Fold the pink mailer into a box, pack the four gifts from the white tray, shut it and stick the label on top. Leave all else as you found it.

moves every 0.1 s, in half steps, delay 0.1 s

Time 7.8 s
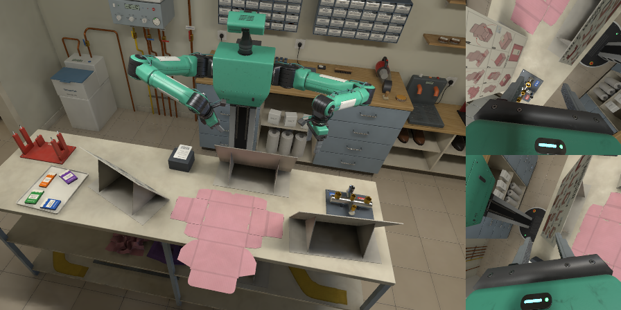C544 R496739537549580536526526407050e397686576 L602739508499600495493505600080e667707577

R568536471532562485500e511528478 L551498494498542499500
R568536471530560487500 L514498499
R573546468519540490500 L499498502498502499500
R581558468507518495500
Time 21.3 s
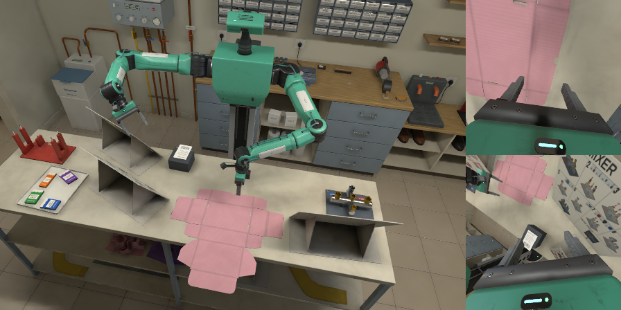C544 R398746535544587478415533459086e359706638 L518811504499600494518506598080e606734534

R605514438505516512500e519458408
R601534437508516512500
R592554437509516511500
R587566437509516511500
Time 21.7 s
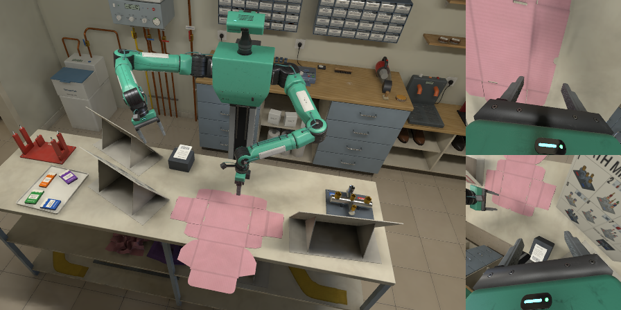C544 R418750524534591479409527469086e363699623 L518811504499600494518506598080e606734534

R581572438509516511500e550484385
R580572439509516508500e560490383
R580572439509516508500e566496388
R580574439509516511500
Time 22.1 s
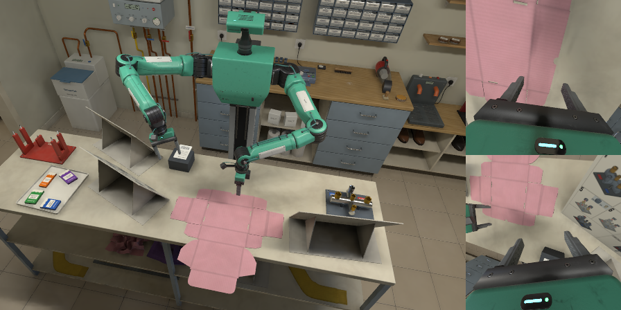C544 R438767509524596483404522484086e377695593 L518811504499600494518506598080e606734534

R580574439509514511500
R581574438509514511500
R580572439509516511500
R580572439509516511500
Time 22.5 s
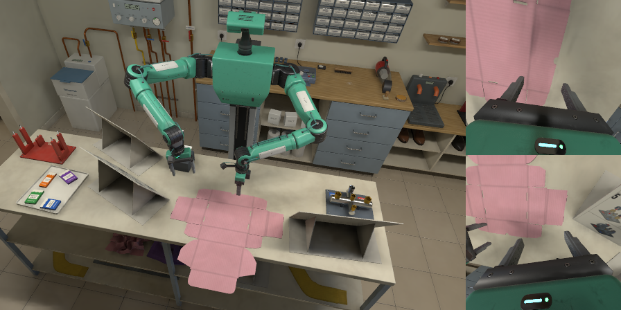C544 R455783496515598488401514496086e397699571 L518811504499600494518506598080e606734534

R577572440511516509500
R578574441511516509500
R578574441509516511500
R575570441509516511500
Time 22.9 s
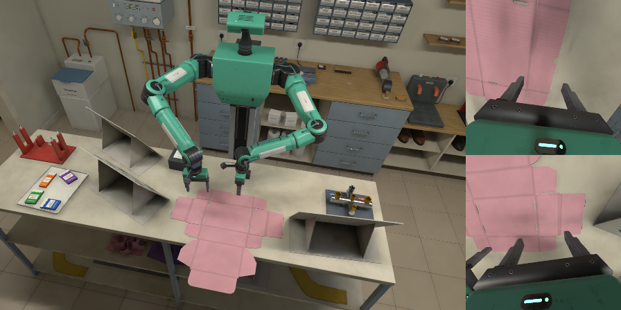C544 R472799483507600495401507509086e422711555 L518811504499600494518506598080e606734534

R569564446508514509500
R550546464505510507500
R523520486
hold
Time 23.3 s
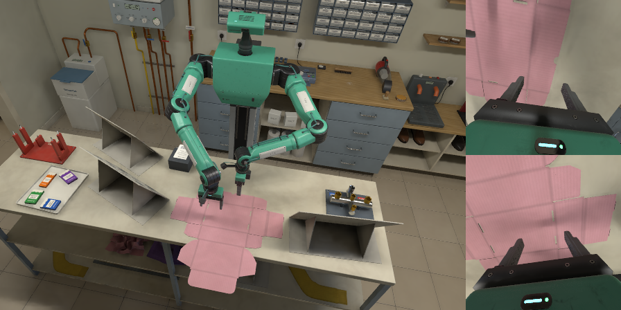C544 R486811473500600501402500518086e443723550 L519811504498600494518506598080e606734534

hold
hold
hold
R499500502
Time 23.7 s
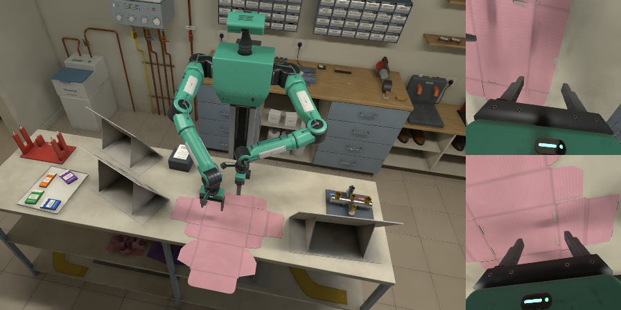C544 R486811473500600500402500518086e443723550 L518811504498600494518506598080e606734534

R499500502
R500498503
R500496503
hold
hold
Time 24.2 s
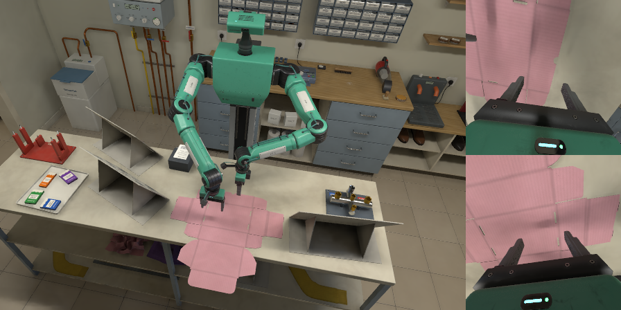C544 R486811472500600500402500518086e443723550 L518811504498600494518506598080e606734534

R502538504 L500542503
R503574505 L500584506
R506584508 L502594507
R505564504 L502574504
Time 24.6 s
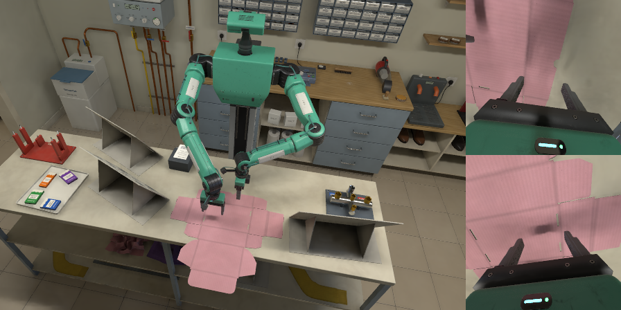C544 R486822473500600500402500518086e446729550 L518822504499600495518506598080e605739535

R502540507 L500548506498500499500e486522504
R500522506 L498524506
R499514504 L499514502
R497514503 L499520502
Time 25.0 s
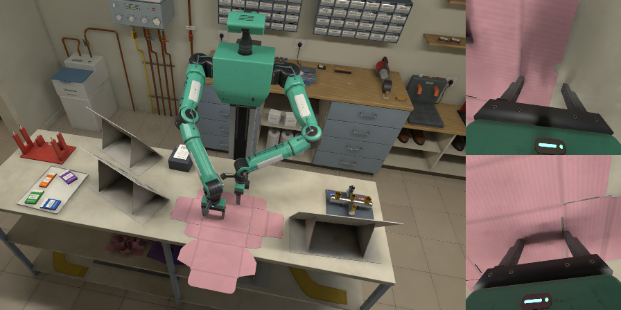C544 R487830473501600500402501518086e450736551 L519831505499600495518505598080e602744536

R497522503502500501500 L499522502
R497528503
R497530503
L499520502
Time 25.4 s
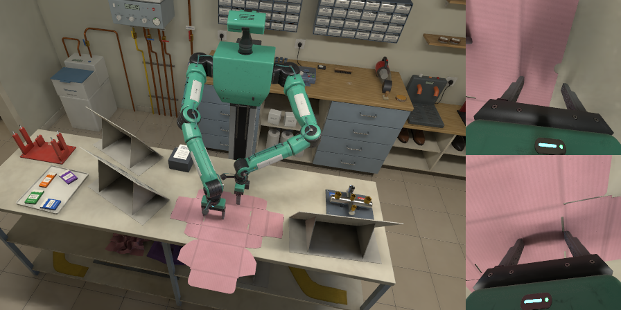C544 R487830473500600500402501518086e452738551 L519831505499600496518504598079e601745536

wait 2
R497532503 L497510500
R499532502 L497500497
L496498489496500502500
R499534502 L494498479
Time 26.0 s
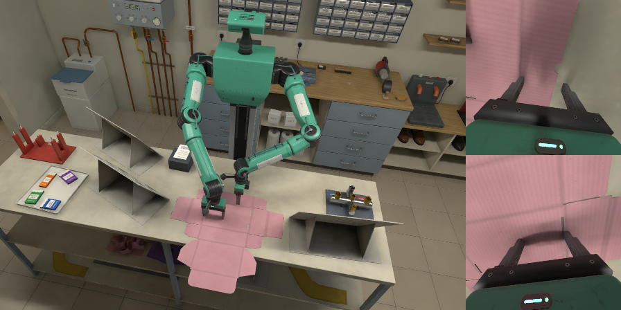C544 R487830473501600500402500518086e453738551 L518831505499600495518505598080e601745536

R499534502 L496500478
L496500483
L496500486
L496500486
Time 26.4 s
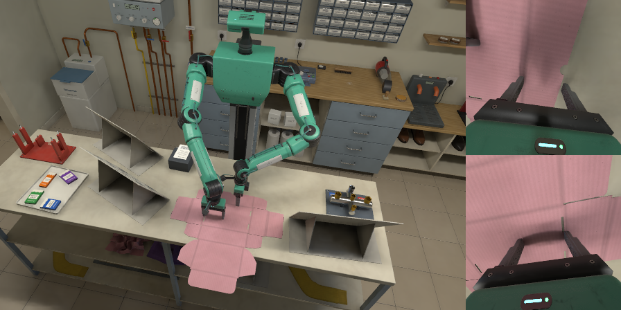C544 R487830473501600500402500518086e453738551 L518830501499600494518506598080e600745535

hold
L497500492
hold
hold
R500532503 L498498490
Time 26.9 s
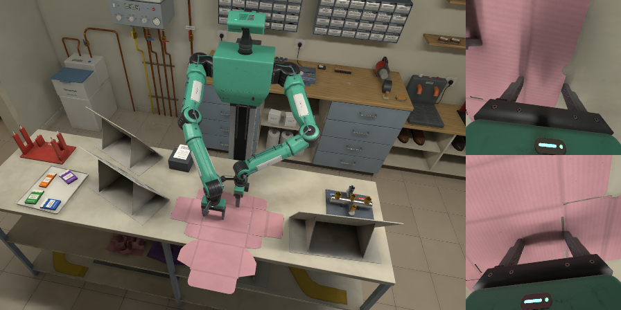C544 R487830473501600500402500518086e453739551 L518831501499600495518505598081e600745535

L499496489
L499488489
L498480490
L498476490
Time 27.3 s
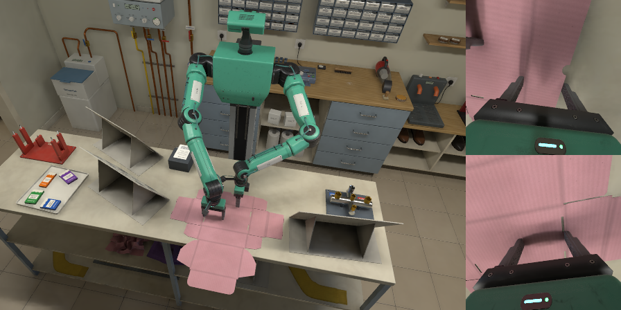C544 R487830472501600500402501518086e453738551 L518829500499600495518505598081e600744535

L496474489
L496470486
L495468482e495478493
L493468478
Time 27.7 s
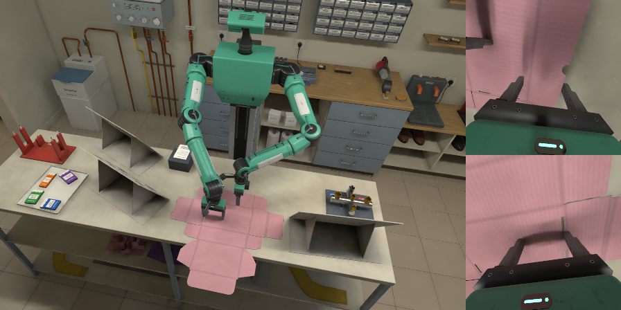C544 R487830472500600500402501519086e453738551 L518824499499600495518505598081e600742535

L495470482497500500470
L505484518496500502500
L517494547493500502500
L521514552492500501500
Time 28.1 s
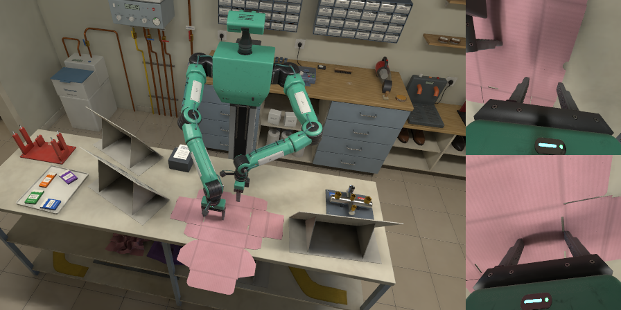C544 R487830472500600500402500519086e453738551 L519819501498600491518509598050e604738535

L517534541494500500500
L511546520497500500500
L509546502
L510530482e499508502
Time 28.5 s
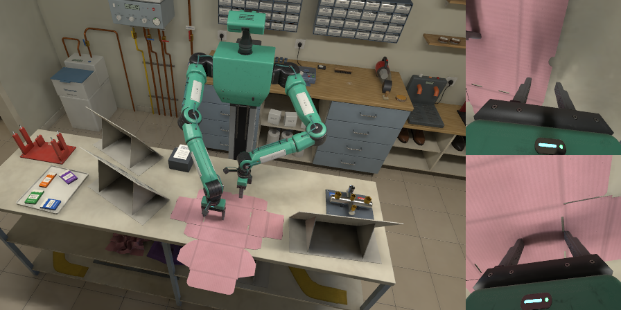C544 R487830472500600500402501519086e453738551 L522826507498599488518512598050e608741536

L512508468e498496499
L506482466e498486496
L498466472
L494456471
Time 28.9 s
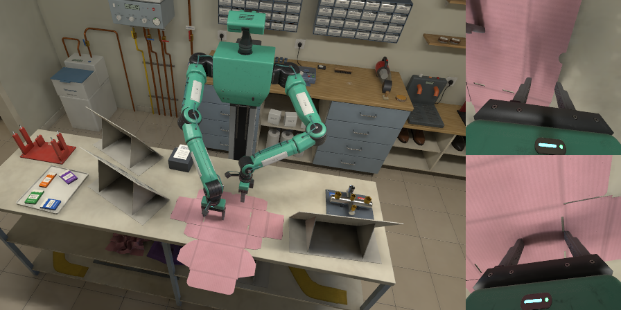C544 R487830472500600500402500519086e453738551 L523825501498599488518512598050e607740536

L492452464
L490456454
L488460444
L486476437
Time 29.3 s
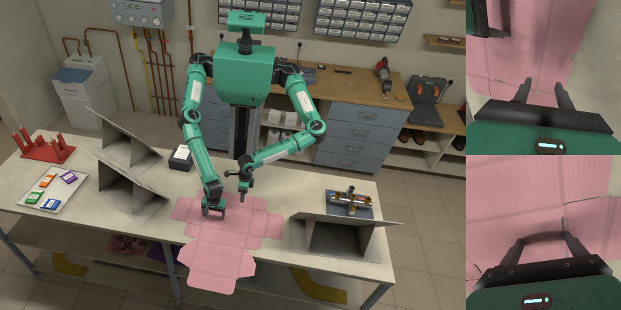C544 R487830472500600500402500519086e453738551 L522815491498599488518512598050e604736534

L484490433
L486504437
L488516444e454506495
L490526451
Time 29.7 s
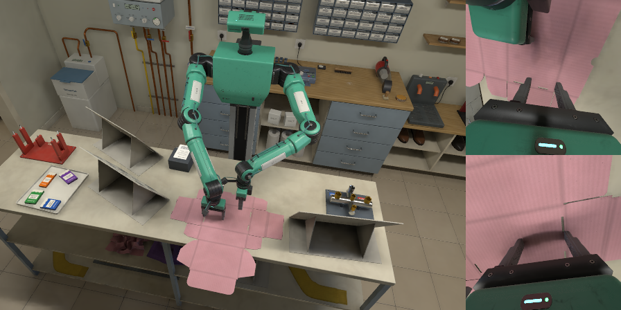C544 R487830472500600500402500519086e453738551 L519815479498599489518511598050e598736533

L492532458
L494538468
L494540473
L495538482
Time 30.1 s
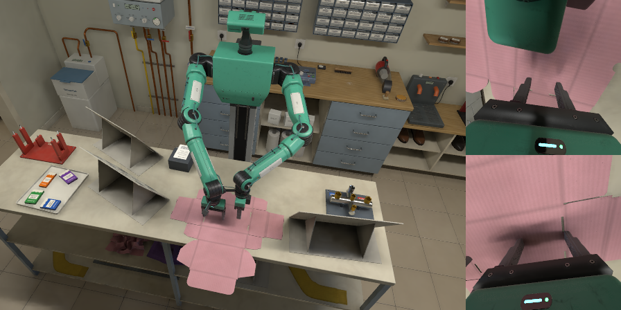C544 R487830472500600500402501519086e453738551 L518822471498599489518512598050e589740533

L498536487
L498530493
L500524497
L500514500
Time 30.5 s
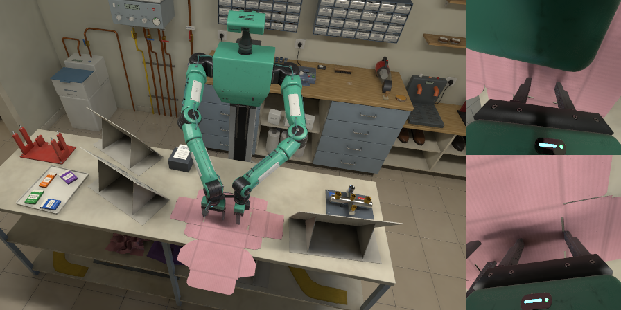C544 R487830472500600500402501519086e453738551 L517829469498599488518512598050e584745534

hold
L498502499
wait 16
L498498499
L500478503
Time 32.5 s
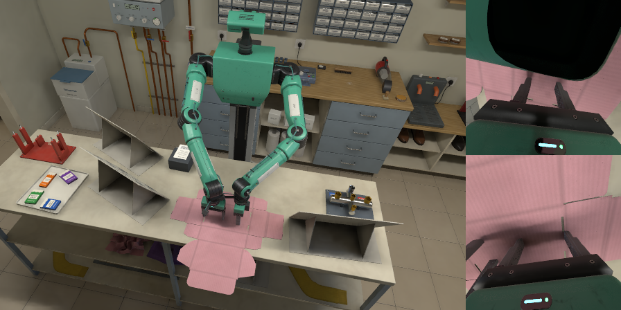C544 R487830472500600500402501519086e453738551 L517830469498599488518512598050e584745534

L503456508e522472493
L507442525e539462492
L508442542502500501510e548466494
L512458559503500500500e549476498
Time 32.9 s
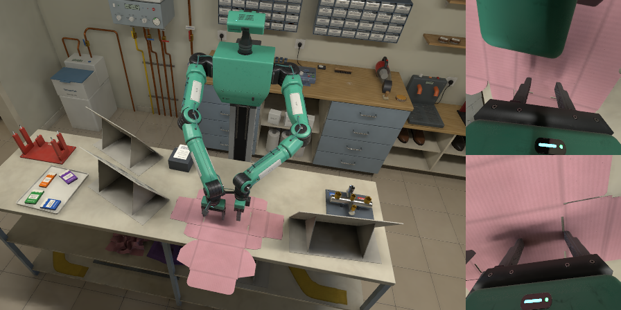C544 R487830472500600500402501519086e453738551 L518820473498599488518513598050e593738533

L513482567507500498500e543488503
L513516570515500498500e523510504
L513536562522500496500e510518506
L508530539517500496500
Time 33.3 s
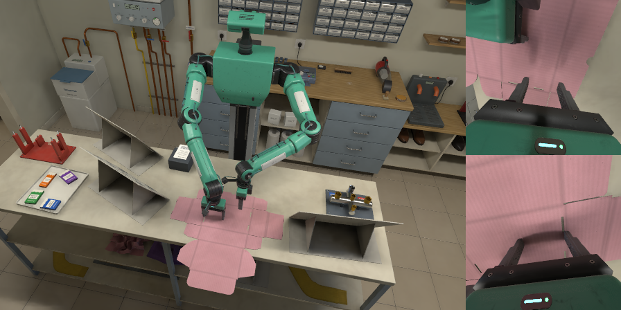C544 R487830472500600500402501519086e453738551 L521818487499600495518505598060e599738534

hold
hold
L498502499
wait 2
L500502497
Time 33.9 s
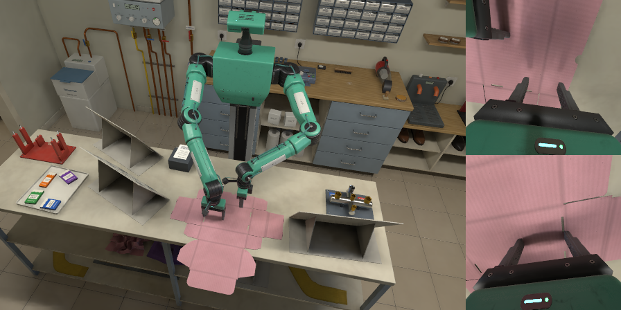C544 R487830472500600500402501519086e453738551 L521820491500600500518500598060e599739534

L498504496
L495504496
hold
hold
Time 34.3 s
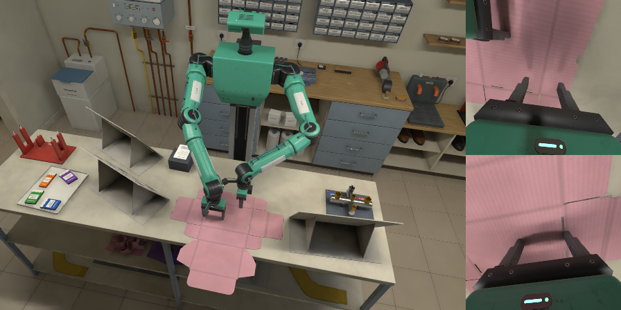C544 R487830472500600500402501519086e453738551 L521821490500600500518500598060e598739534

hold
R501532508 L496514541496500502520
R501534511 L491528577493502502500
R501536514 L489540573493502502500
L493544544494500500500
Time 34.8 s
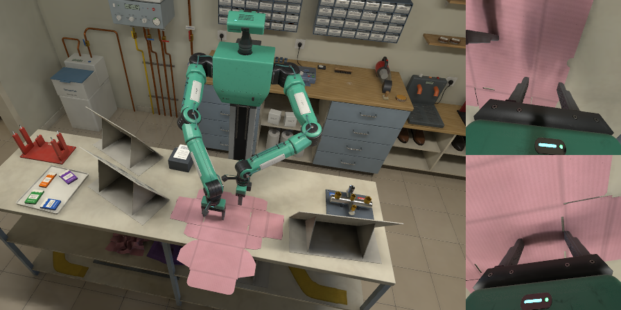C544 R487830472500600500402500519086e452738551 L520824498499600497519503598060e602741535

L494536519497500500500
L496524502
L496510489
L496506480
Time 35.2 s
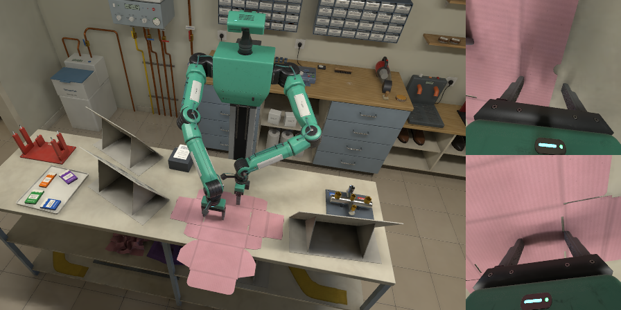C544 R487830472500600499402501519086e452738551 L519830504499600495519505598081e602745536

L495506475
L495506475
L496504478
L496504478
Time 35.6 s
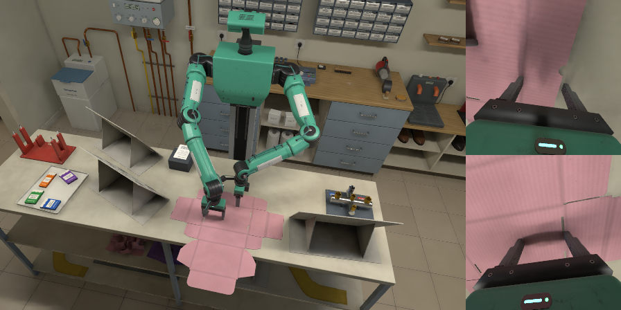C544 R487830472500600499402501519086e452738551 L518831501499600496519504598081e600745535

Le490496496
hold
L498504487
hold
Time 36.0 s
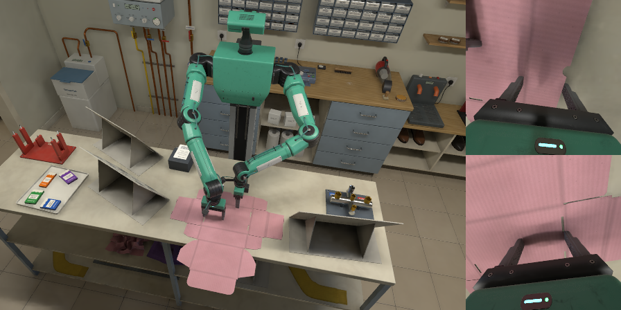C544 R487830472500600499402501519086e452738551 L518831500499600497519503598082e599744535

hold
L498502487
L499498489
L498492487
L498488487
L499484486
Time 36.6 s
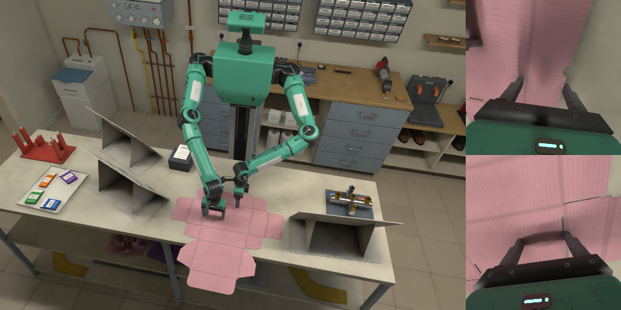C544 R487830472500600499402501519086e452738551 L518830500499600496519504598082e599744535

L499482486
L498480485
L496478483
L497476482
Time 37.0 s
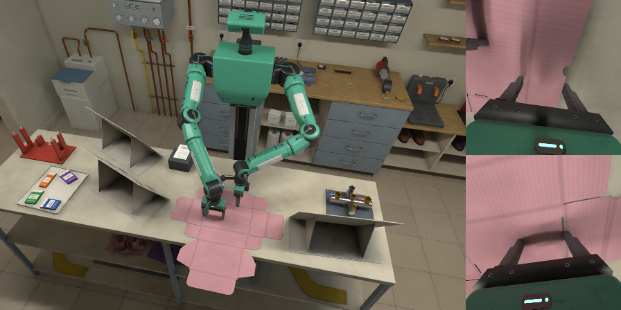C544 R487830472500600499402501519086e452738551 L518827499499600496519504598082e600742535

L496474480
L494472476
L494472473
L496482478
